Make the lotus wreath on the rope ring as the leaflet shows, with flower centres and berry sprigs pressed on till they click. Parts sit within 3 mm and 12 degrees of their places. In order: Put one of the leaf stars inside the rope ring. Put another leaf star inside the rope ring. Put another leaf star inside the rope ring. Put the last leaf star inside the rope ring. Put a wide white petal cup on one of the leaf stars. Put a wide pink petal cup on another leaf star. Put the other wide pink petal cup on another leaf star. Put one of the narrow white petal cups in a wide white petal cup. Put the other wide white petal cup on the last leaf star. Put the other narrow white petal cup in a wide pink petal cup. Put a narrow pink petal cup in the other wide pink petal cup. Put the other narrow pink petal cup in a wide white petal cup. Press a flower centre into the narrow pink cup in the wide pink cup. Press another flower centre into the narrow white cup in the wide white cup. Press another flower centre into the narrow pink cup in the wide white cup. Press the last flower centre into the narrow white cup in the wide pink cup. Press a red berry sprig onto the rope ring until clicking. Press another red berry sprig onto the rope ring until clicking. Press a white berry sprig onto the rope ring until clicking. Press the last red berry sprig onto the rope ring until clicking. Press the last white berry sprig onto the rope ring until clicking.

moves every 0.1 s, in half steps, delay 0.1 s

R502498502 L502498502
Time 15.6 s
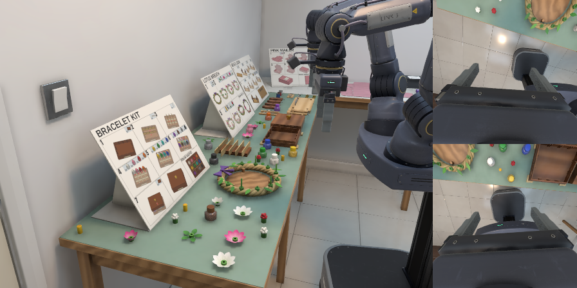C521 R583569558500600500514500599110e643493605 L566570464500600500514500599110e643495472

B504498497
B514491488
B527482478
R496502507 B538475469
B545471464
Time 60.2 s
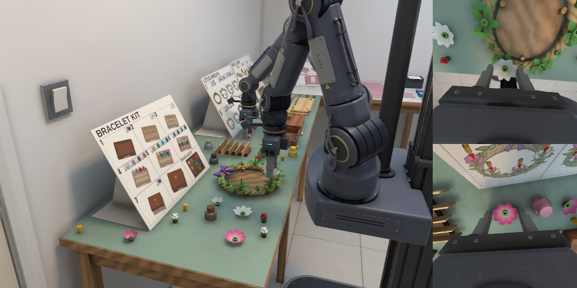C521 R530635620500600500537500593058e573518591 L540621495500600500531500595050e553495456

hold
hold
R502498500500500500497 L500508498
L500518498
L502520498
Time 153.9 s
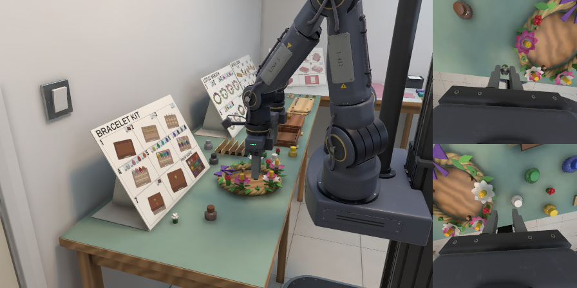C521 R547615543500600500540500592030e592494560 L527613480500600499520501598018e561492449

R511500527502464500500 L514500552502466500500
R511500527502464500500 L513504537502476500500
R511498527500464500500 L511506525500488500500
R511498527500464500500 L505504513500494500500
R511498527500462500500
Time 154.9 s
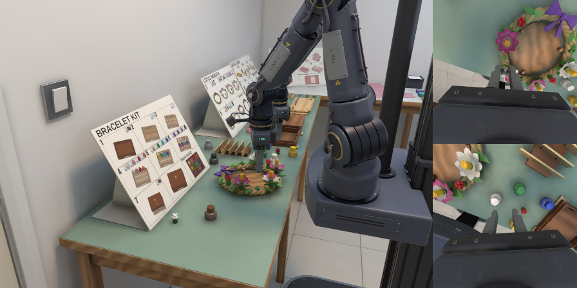C521 R552615557500600500474500597030e599495569 L530614490500600500500500600018e562492457

R511500527500464500500
R509498526500462500500
R509498526500462500500
R509500524500464500500
R509502524502464500500
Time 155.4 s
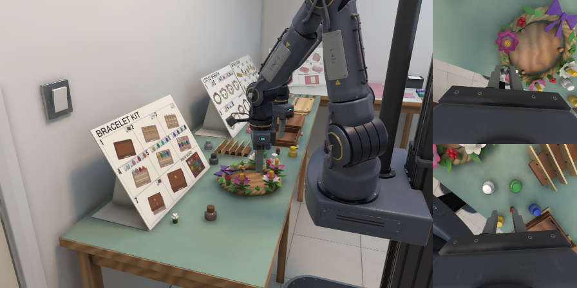C521 R555615566500600499440500580030e604495573 L530614490500600500500500600018e562492457

R510504522502464500500
R508506520500464500500
R508516520500468500500
R508526520500474500500
R509536516500484500500
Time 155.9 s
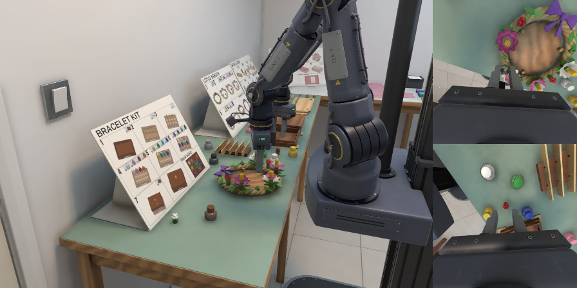C521 R557618571500600500419500559030e604496575 L530614490500600500500500600018e562492457

R507540507
R504526503
hold
hold
hold
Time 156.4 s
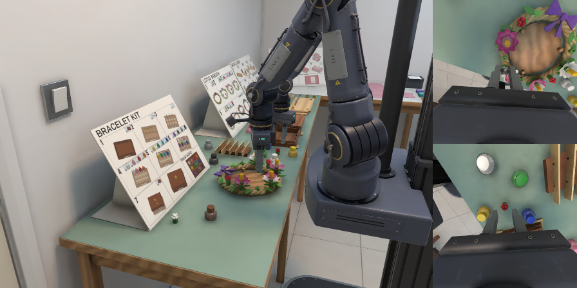C521 R557625573500600500416500555030e597499577 L530614490500600500500500600018e562492457

hold
hold
R500500498
R501500496
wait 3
L500524498
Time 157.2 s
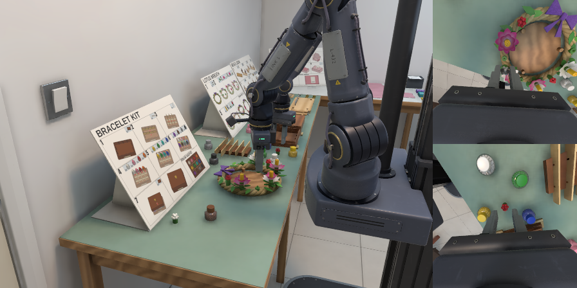C521 R557625573500600500416500555030e597499577 L530614490500600500500500600018e562492457

L501546496
L500546498
L500536498
L502524498
L503518496
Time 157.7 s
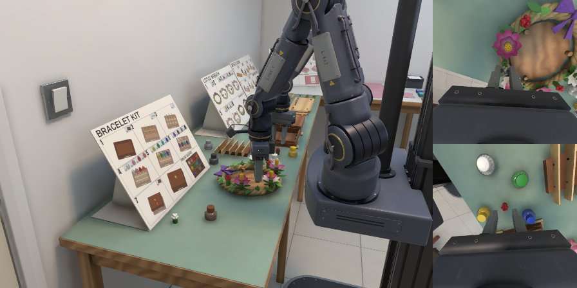C521 R557625573500600500416500555030e597499577 L529624490500600500500500600018e556496465

L500514498
L500512498
hold
hold
R502514498 L502508500
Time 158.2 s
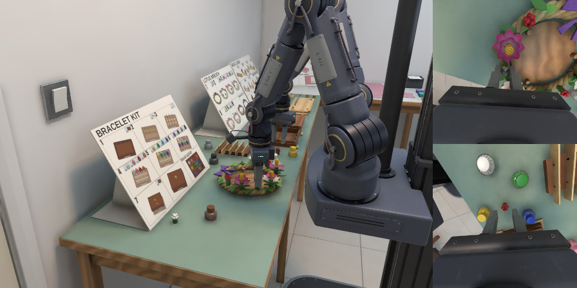C521 R557625573500600500416500555030e597499577 L530627490500600500500500600018e553497468

R502530498 L502514500
R502534500 L502514500
R500530500
R500526498
R500522498
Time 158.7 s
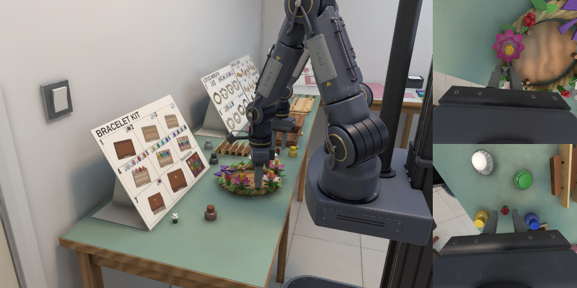C521 R558632573500600500416500555030e589501578 L530628490500600500500500600018e553497469

R502512498
hold
hold
R500498500500498500470 L502504498
L502496498
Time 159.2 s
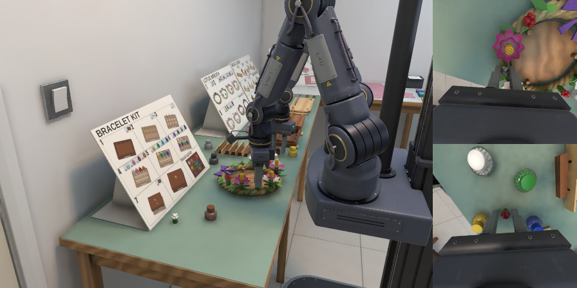C521 R558635573500600500416500555030e585503579 L530628490500600500500500600018e553497468

L502494498
R502498498
hold
L500496500
hold
